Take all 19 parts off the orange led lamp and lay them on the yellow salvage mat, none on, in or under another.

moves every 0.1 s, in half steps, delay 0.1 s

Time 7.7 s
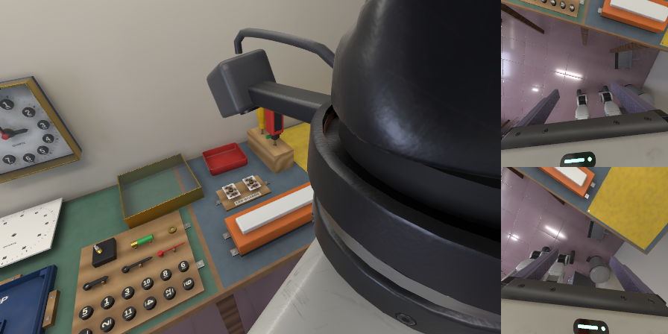C538 R588558322500600500565500576128e660472310 L517561259500600500565500576128e492496189

hold
B504500500
B513500500
B525500499
B537500498
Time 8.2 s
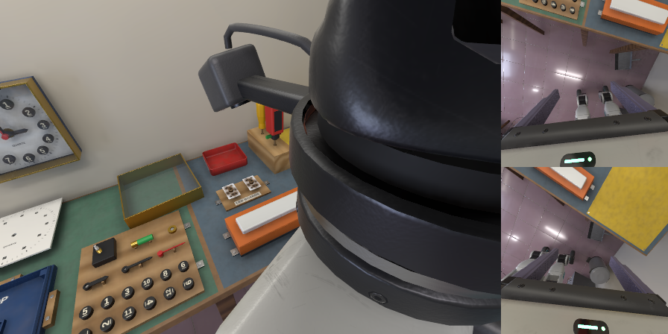C538 R585557325500600500565500576128e656472314 L513560263500600500565500576128e487496192

B548500498
B556500498
B560500498
B562500498
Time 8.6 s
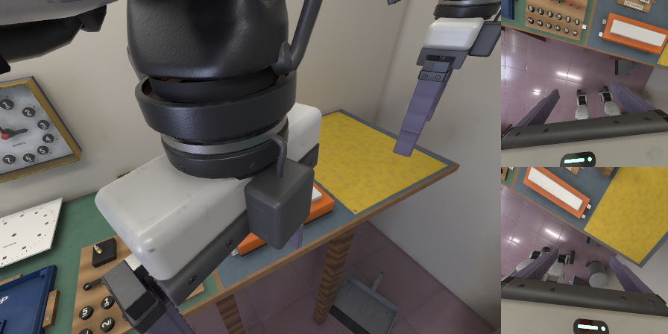C538 R567558341500600500566500575128e639472329 L495561279500600500566500575128e470496209

B561500498
B558500498
B552500498
B544500498
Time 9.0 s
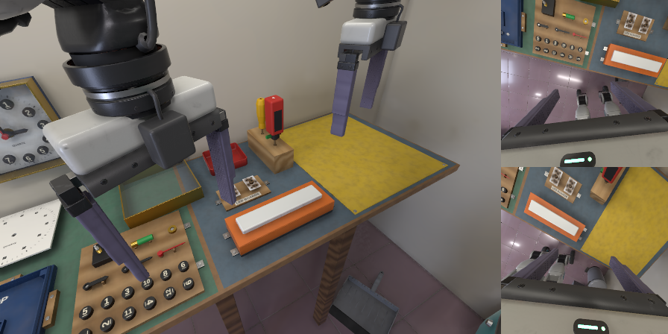C538 R548558358500600500566500575128e620472346 L476561297500600500566500575128e450496226

B534499498
B523499499
B510500500
hold
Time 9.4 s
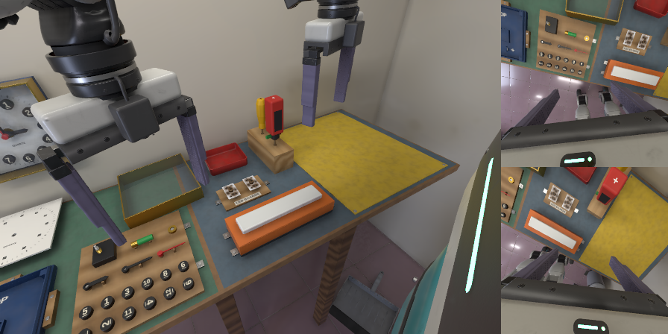C538 R540558366500600500567500575128e613472353 L468561305500600500566500575128e442496234

hold
hold
hold
hold
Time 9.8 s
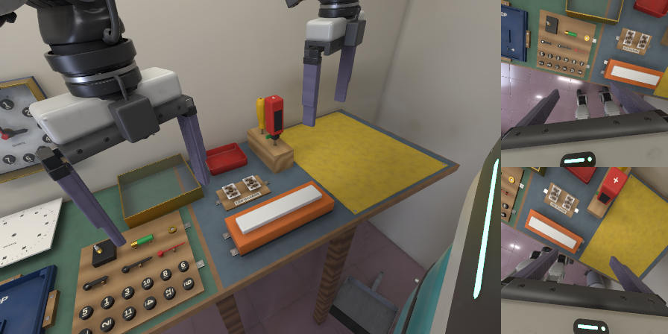C538 R541558365500600500567500575128e613472353 L469561304500600500566500575128e442496234

hold
L487500493
L472500485
L447500474
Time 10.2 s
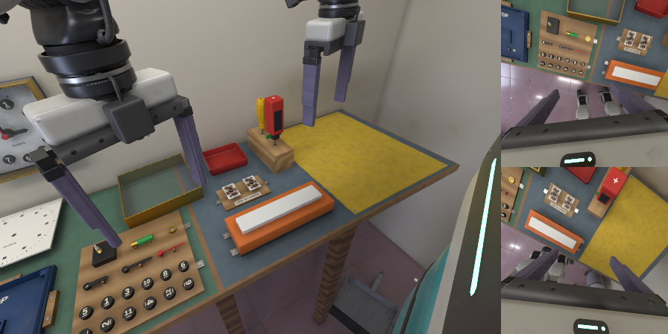C538 R541558365500600500567500575128e613472353 L466561303500600500566500575128e441497232

L428500463
L419500459
L423500462
L442500472
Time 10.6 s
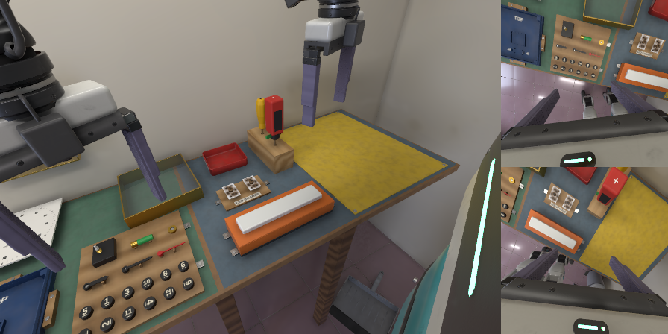C538 R541558365500600500567500575128e613473353 L449561295500600500566499575128e437499220

L463500481
L482500491
hold
hold
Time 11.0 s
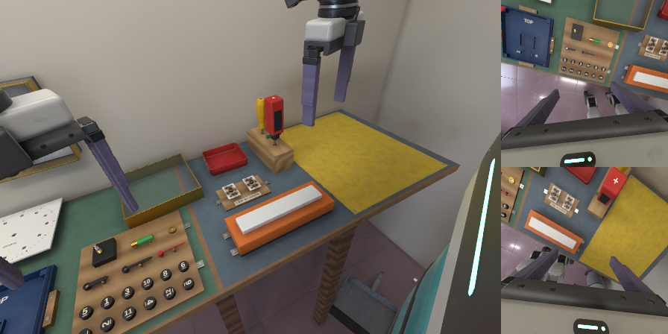C538 R541558365500600500567500575128e613472353 L444561292500600500566500575128e436500218

hold
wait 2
R501500502500502500500
R506500508500508500500
R514500513501514502500
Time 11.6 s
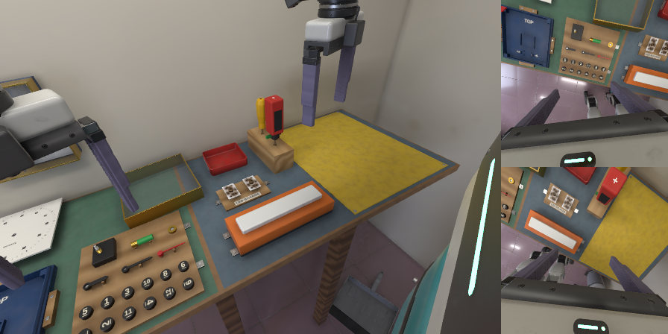C538 R542558366500600500570500572128e613473353 L444561292500600500566500575128e436500218

R521500518500522504500
R527502522498530505500
R532504526498536505500
R537508528498542505500
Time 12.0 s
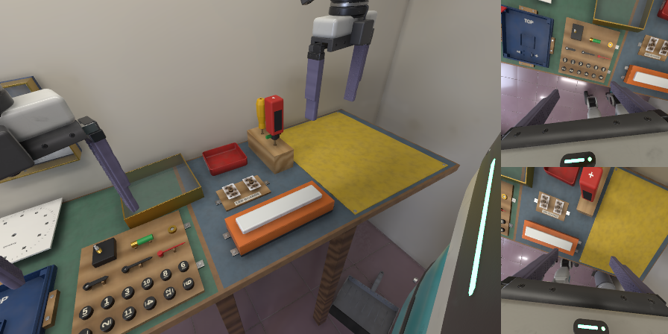C538 R548558372495600500585504553128e621476352 L444561292500600500566500575128e436500218

R539514527497548506500
R540520524492552506500e551544498
R540526520490554507500e552554500
R536536513488556507500e547560500
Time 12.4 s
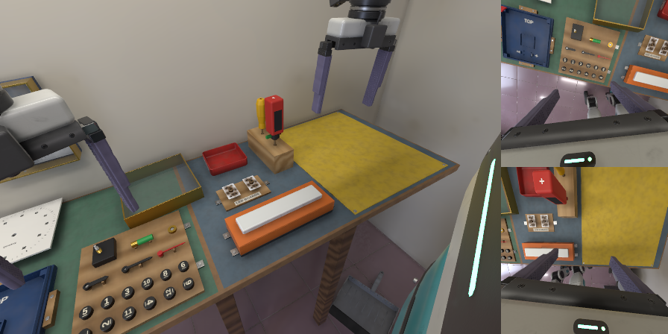C538 R556562376490599497597511520128e633486351 L444561292500600500566500575128e436500218

R527544504485556506500e541564501
R516550496480556506500e532572505
R502554487478554505500e525580509
R489560479477552503500e512584514
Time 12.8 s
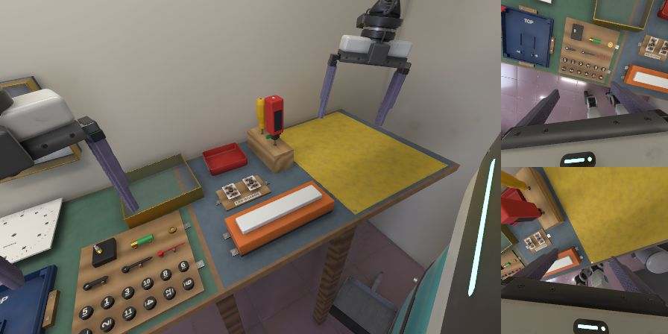C538 R560573375481598488596516476128e640502352 L444561292500600500566500575128e436500218

R474560468475548500500e497584520
R461558460476544497500e486584525
R449556455477540494500e474586527
R439548449478534493500e460576530
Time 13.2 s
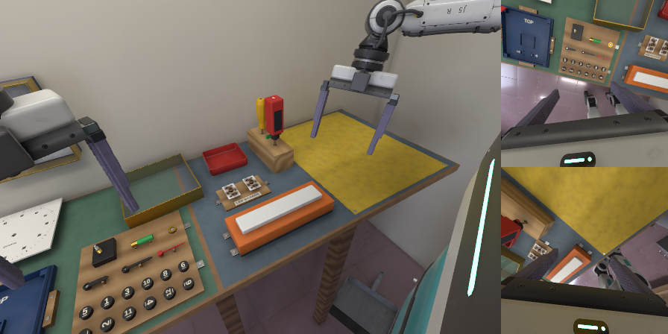C538 R550588366477594476580504440128e638521357 L444560292500600500566500575128e436500218

R432542445482528491500e446564531
R426534442485526488500e436552534
R428528441488522486500e429540533
R434522444494518485500e426528530
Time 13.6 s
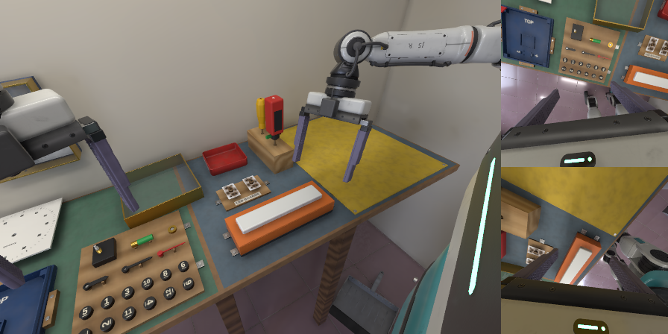C538 R536594355480593470569492428128e624533364 L444561292500600500566500575128e436500218

R439516449499516485500e422516528
R444512455505516484500e418504525
R453508462509514484500e421496522
R461506469512512485500e423486518
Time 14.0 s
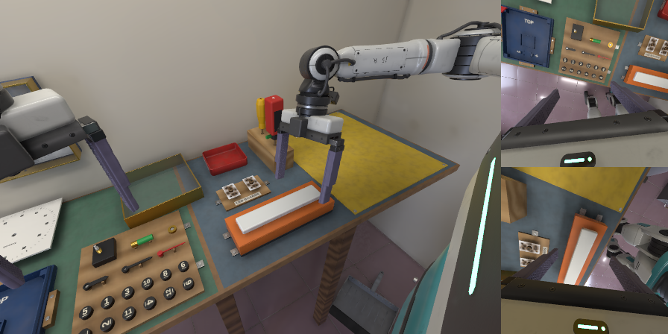C538 R522597344490597476558486419128e605535370 L444561292500600500566500575128e436500218

R467504477514512488500e430482512
R472502485515512490500e437476509
R476500490516510492500e445472507
R482500496517510493500e452474503
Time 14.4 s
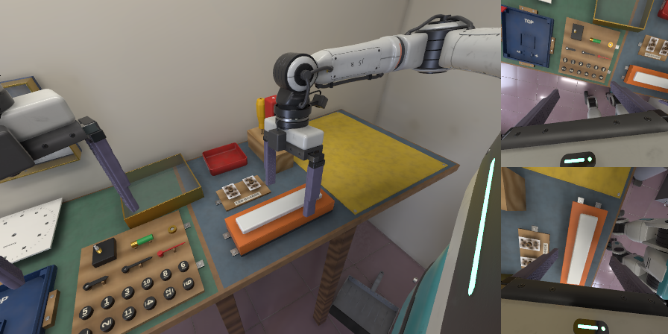C538 R516598341497599489550492414128e591530372 L444561292500600500566500575128e436500218

R486498499515508494500e457478500
R489498501513506495500e467474502
R492498502512506496500e475480500 Le503496501
R495498503508504498500e484488499
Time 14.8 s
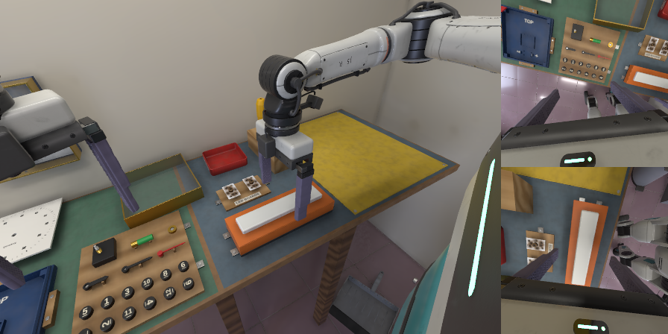C538 R514597341500600499545499411128e583525372 L444560292500600500566500575128e436500218

hold
hold
hold
R500514500500500500482
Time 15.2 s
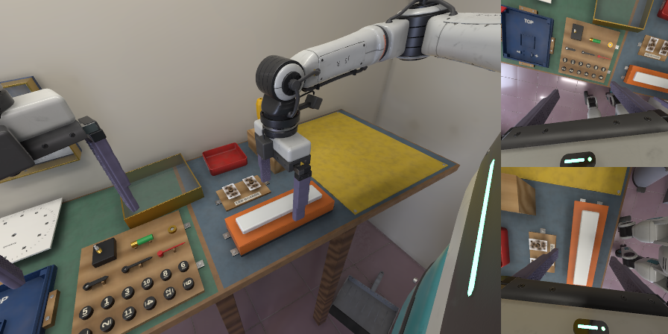C538 R514597341500600500545500411128e582524372 L444561292500600500566500575128e436499218

R500532500
R499556498
R500570500
R498560501501500502500
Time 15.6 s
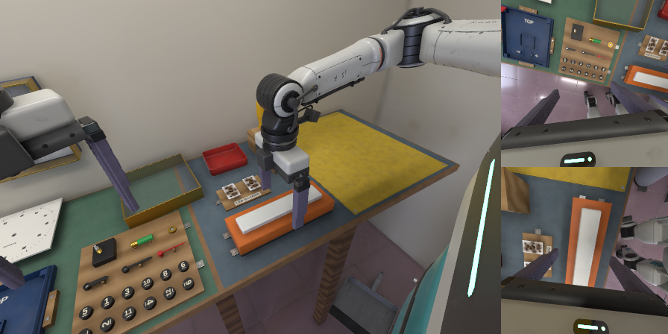C538 R514610341501600500545500410110e581529372 L444561292500600500566500575128e436499218

R500540500
R500518500
R499506498
hold
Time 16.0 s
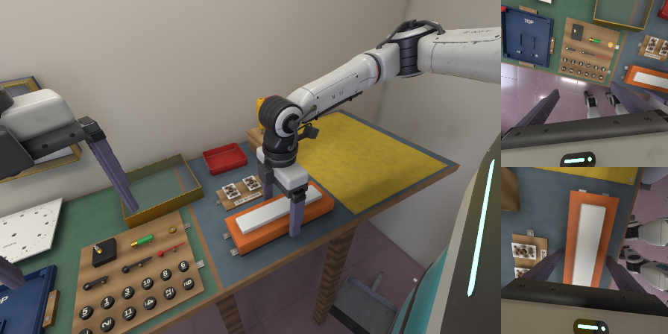C538 R514614341500600500545500410110e581532371 L444561292500600500566500575128e436499218

R500500500500500500462
hold
hold
hold
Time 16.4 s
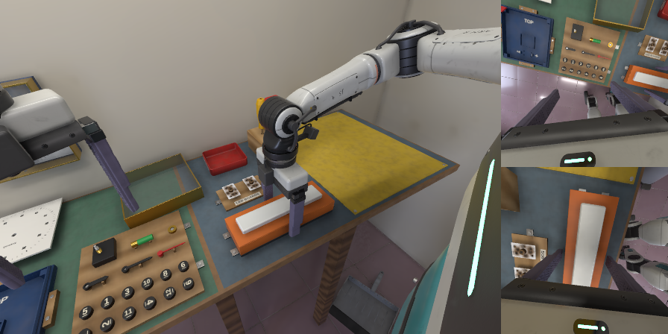C538 R514614341500600500545500411088e581532371 L444561292500600500566500575128e436499218

hold
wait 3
R500492500
R500482500
R500468500
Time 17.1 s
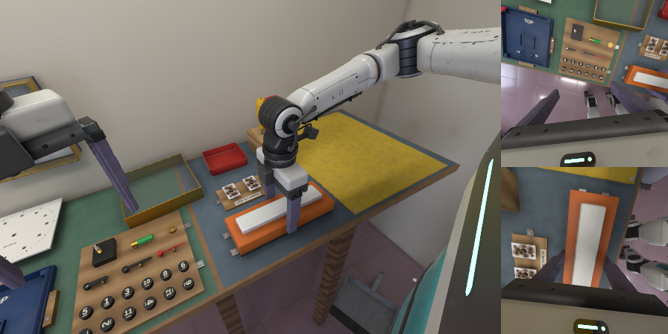C538 R514613341500600500545500410087e581531372 L444561292500600500566500575128e436499218

R500460500
R500464500
R504464503
R520462517
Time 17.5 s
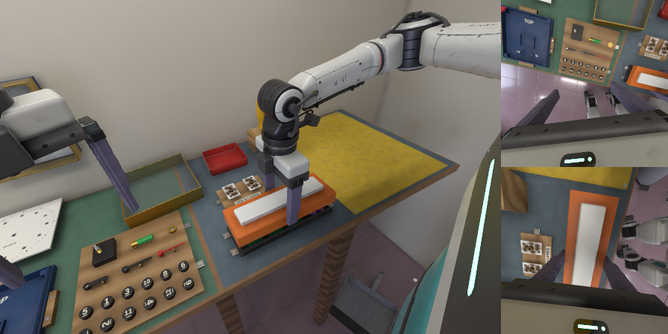C538 R514605341500600500545500411087e582528372 L444561292500600500566500575128e436499218

R542464532
R565478549
R578492563e597486496
R585498566e603482489
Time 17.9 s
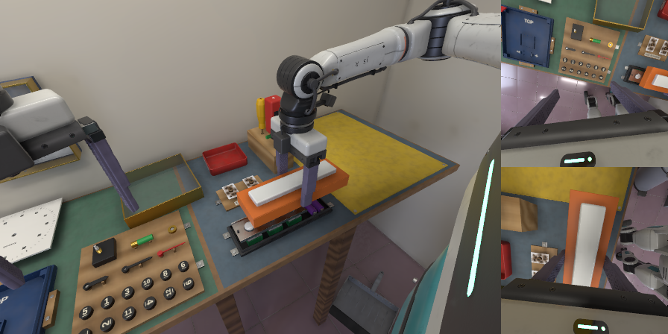C538 R529600353499600500545500411087e599524372 L444561292500600500566500575128e436499218

R585500566
R585500566
R585500566
R586500568
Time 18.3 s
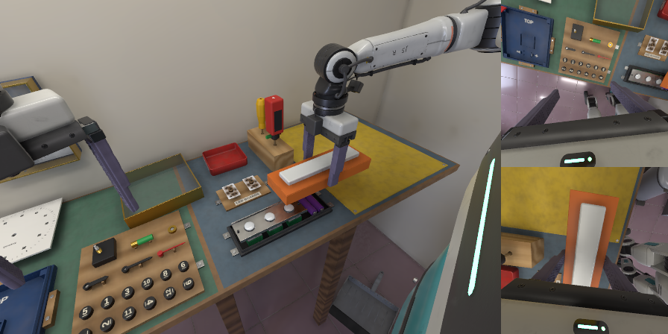C538 R548600368499600500545500411087e621522367 L444561292500600500566500575128e436499218

R584500569
R578500574
R570500581
R555498591
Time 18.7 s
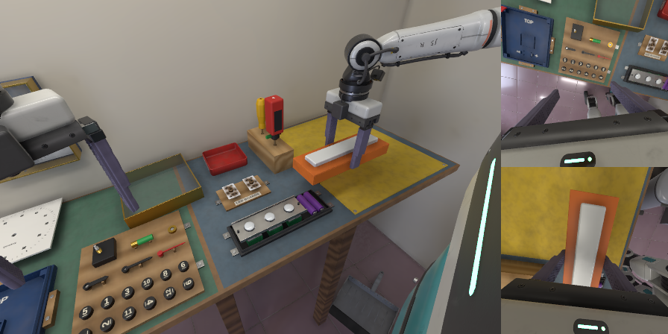C538 R565600385500600499545500410087e634521359 L444561292500600500566500575128e436499218

R538498598
R519500603
R500500606
R481500605
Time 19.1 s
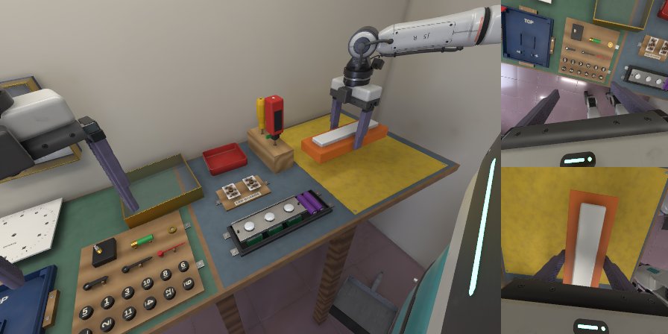C538 R569600405500600499545499410087e629522362 L444561292500600500566500575128e436499218

R467500604e420500540
R458506599
R458514595
R467544570
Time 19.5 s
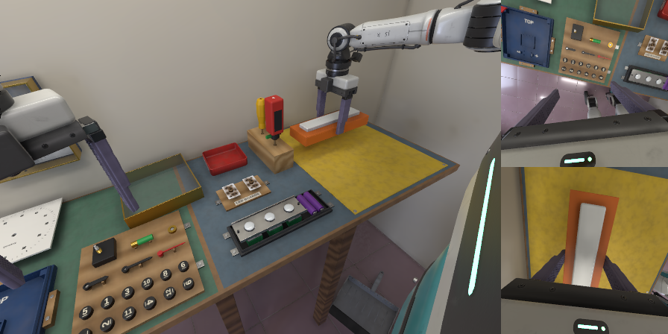C538 R561601427500600499545499410087e609523371 L444561292500600500566500575128e436499218

R478564543
R488560520
R494542506
R497526499
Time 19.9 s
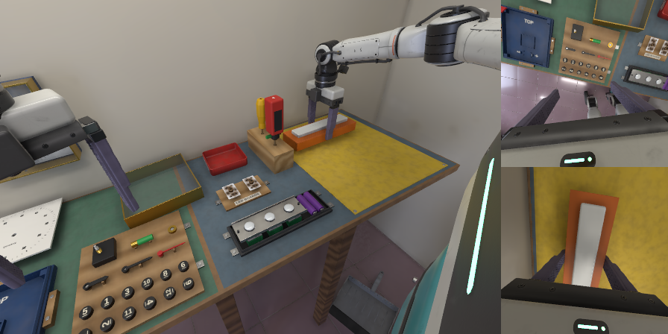C538 R559614432500600500545500410087e599529372 L444561292500600500566500575128e436499218

R499516498500500500523
R498508501
hold
hold
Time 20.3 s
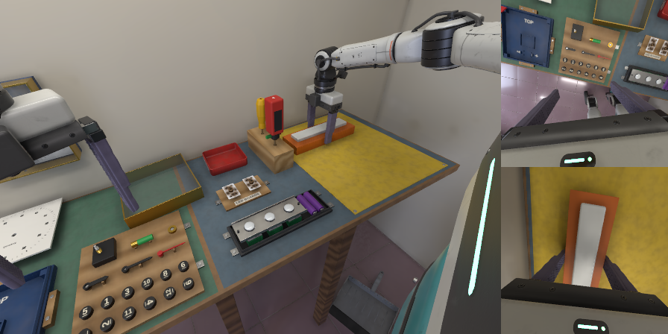C538 R558616433500600500545500410096e599530372 L444561292500600500566500575128e436499218

hold
hold
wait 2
R500484500
R500466500
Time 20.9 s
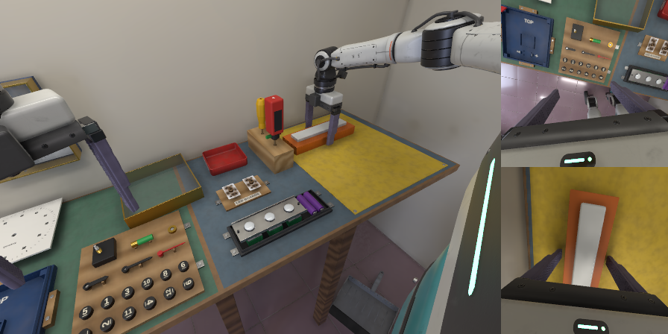C538 R558615432500600500545500411110e599529372 L444561292500600500566500575128e436499218

R500450500
R499444494500500500464
R490450469
R481460438
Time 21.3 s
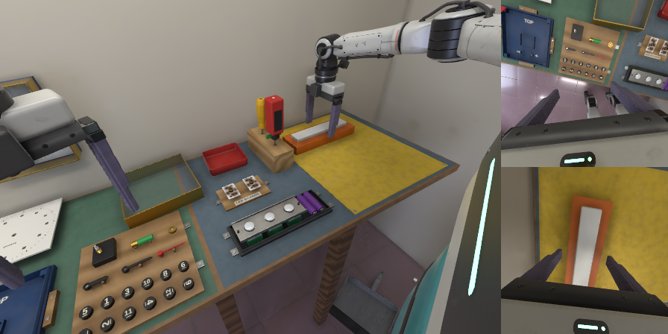C538 R557603430500600500545500411110e604525372 L444561292500600500566500575128e436499218

R474478412
R469496399
R468504393
R467506391
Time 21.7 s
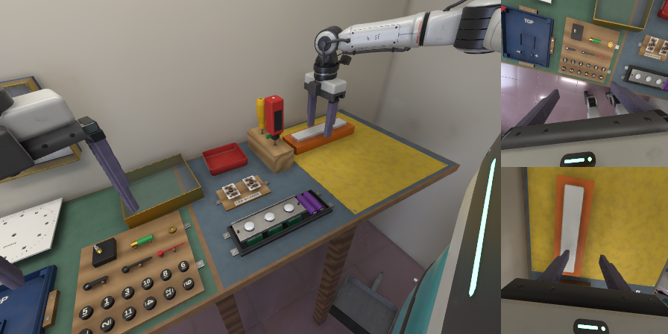C538 R551601409500600501545501411074e614523369 L444561292500600500566500575128e436499218

R467506391
R467506391e506494499
R467504391
R464504390
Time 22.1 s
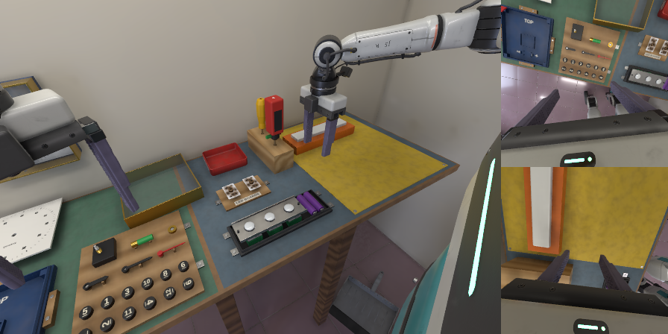C538 R544601385500600501545501410074e616522368 L444561292500600500566500575128e436499218

R461506392
R455504397
R446504402
R435504408
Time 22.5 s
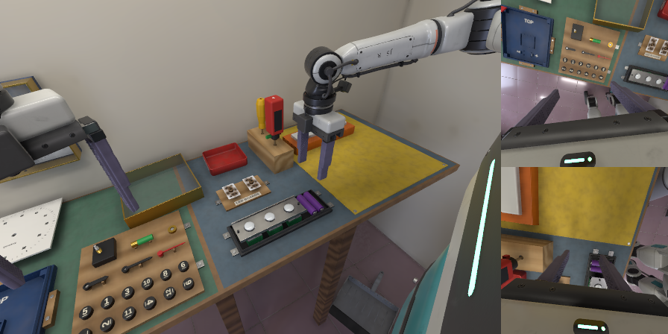C538 R535602365500600501545501411074e607524371 L444561292500600500566500575128e436499218

R427504414e407504513
R422504421
R418502430
R423502439
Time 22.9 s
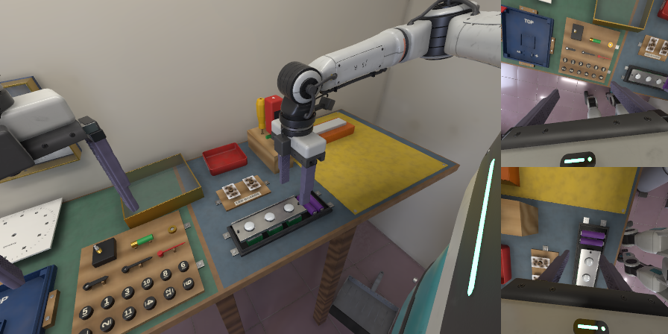C538 R519603346500600500545500411074e585526373 L444561292500600500566500575128e436499218

R440502455
R463502472
R482500487
hold
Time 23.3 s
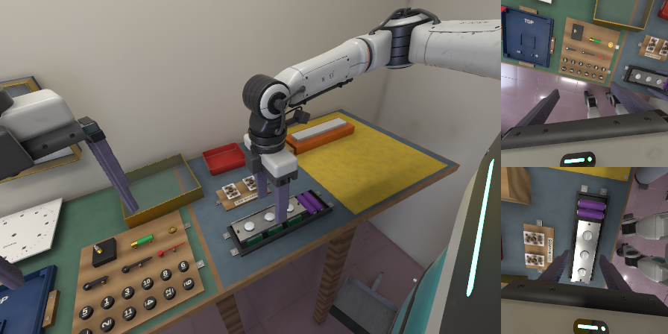C538 R507603338500600500545500410074e574527371 L444561292500600500566500575128e436499218

hold
hold
R501516502
R501532502
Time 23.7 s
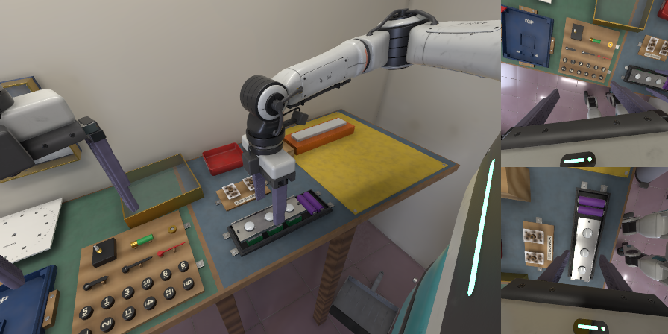C538 R507604338500600500545500411074e574528371 L444561292500600500566500575128e436499218

R500536500
R502532499
R500520500
hold
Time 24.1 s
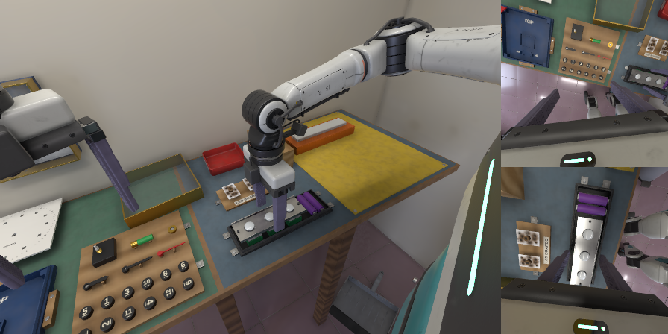C538 R507611338500600500545500411074e574531370 L444561292500600500566500575128e436499218

R500500500
R500500500500500500494
hold
hold
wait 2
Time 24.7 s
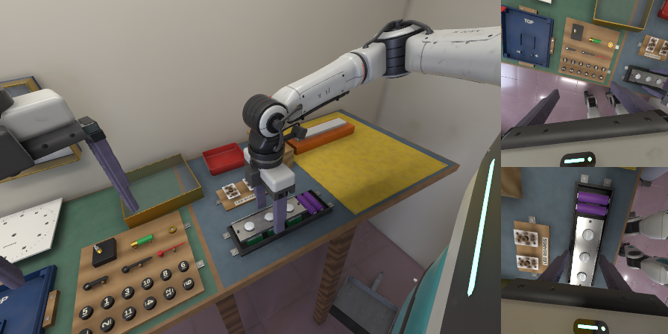C538 R507611338500600500545500411068e574531370 L444561292500600500566500575128e436499218

R500500500500500500494
hold
R500500500500500500494
hold
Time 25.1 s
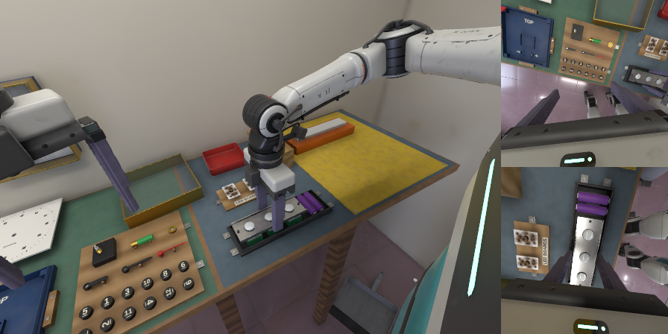C538 R507611338500600500545500411056e574531370 L444561292500600500566500575128e436499218

R500500500500500500494
hold
R500500500500500500494
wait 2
R500482500
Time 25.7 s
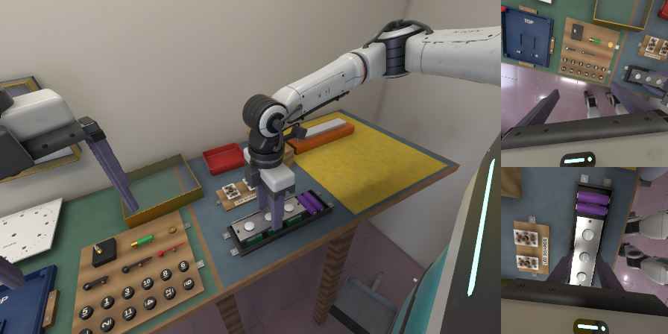C538 R507611338500600500545500411055e574531370 L444561292500600500566500575128e436499218

R505462504
R523458522
R545466542
R562482562e583480511
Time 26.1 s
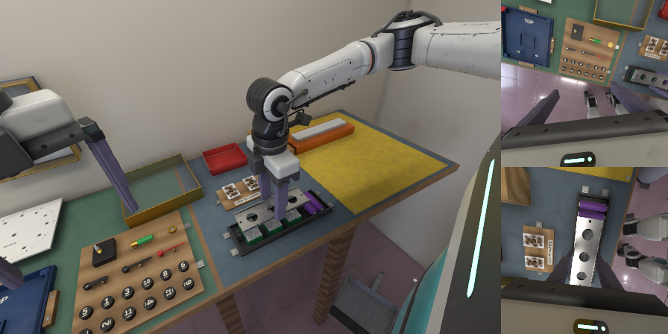C538 R512603342500600500545500411055e581527372 L444561292500600500566500575128e436499218

R572500573e591482506
R576508575
R576508575
R577506577
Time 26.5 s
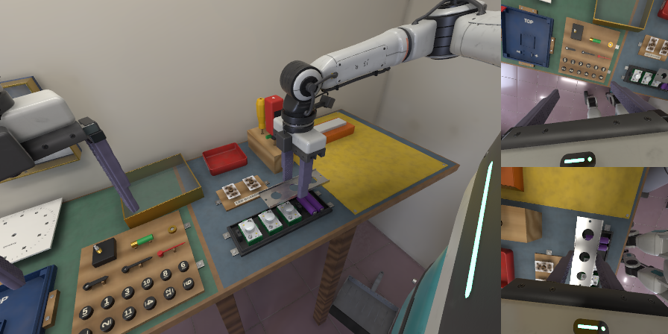C538 R529604359499600499545500411055e602524372 L444561292500600500566500575128e436499218

R579508576
R576508575
R576508575
R577508577
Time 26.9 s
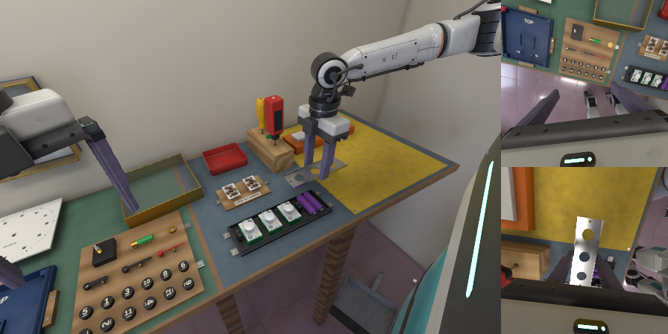C538 R548606378500600499545500411055e619524367 L444561292500600500566500575128e436499218

R577508577
R576508575
R576506575
R577506577
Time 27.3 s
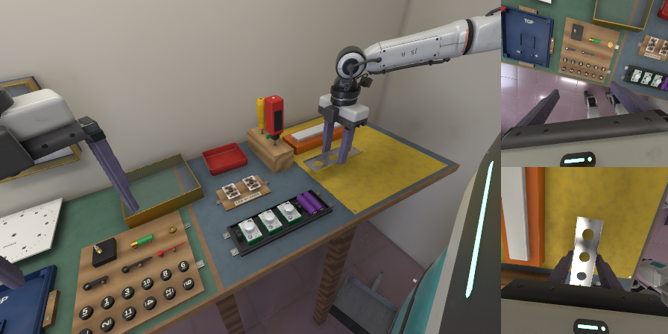C538 R565608394500600499545500411055e630523362 L444561292500600500566500575128e436499218

R577508577
R576508575
R575508573
R572508573
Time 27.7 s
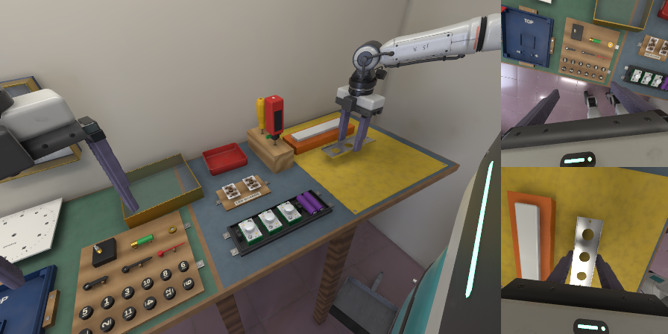C538 R582609411500600499545499411055e633523360 L444561292500600500566500575128e436499218

R567506566
R550504551
R530502531e496496505
R515502515e499492503
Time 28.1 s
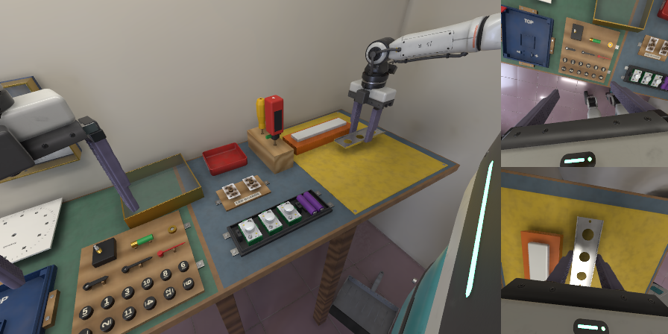C538 R591610420500600499545499411055e632523361 L444561292500600500566500575128e436499218

hold
hold
hold
R499512498
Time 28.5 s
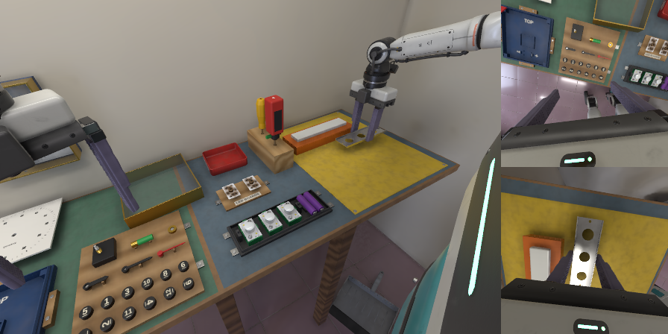C538 R592611421500600500545500411055e632522361 L444561292500600500566500575128e436499218

R497528499
R498534501
R501530502500500500519
R500518500
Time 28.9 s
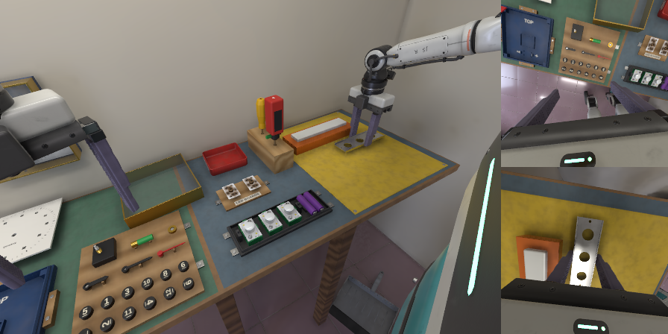C538 R592617421500600499545499411059e630524362 L444561292500600500566500575128e436499218

R499506498
hold
hold
hold
R500482500
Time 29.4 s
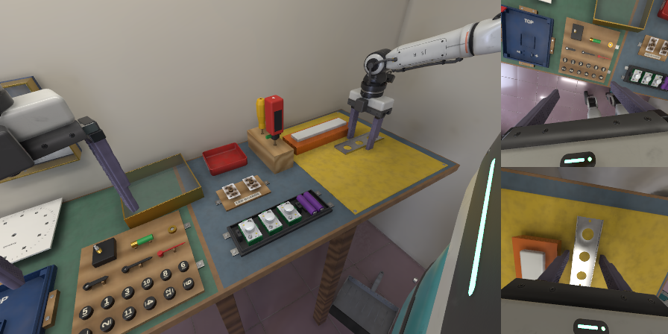C538 R592618421500600500545500411074e630524362 L444561292500600500566500575128e436499218

R499462498
R485444485
R472438469500500500494
R451456447
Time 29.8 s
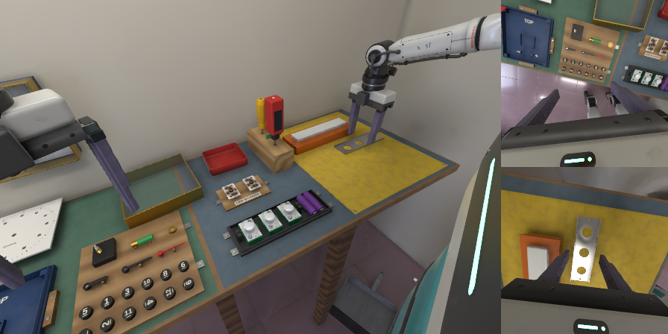C538 R588607417500600500545500411074e634522360 L444561292500600500566500575128e436499218

R433480429
R426496419500500500494
R426500419
R426500419498500501494
